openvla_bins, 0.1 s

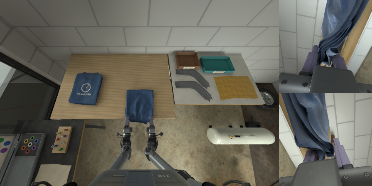R 105 230 870, 0 -91 43, 0 -43 -91, 36. L -108 231 869, 0 -91 42, 0 42 91, 34. Base. Head 0 69. Camera 925, 0 -36 -93

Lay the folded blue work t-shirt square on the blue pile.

127 128 129 128 128 127 88 128 128 129 128 128 128 80 128 128 128 128 128
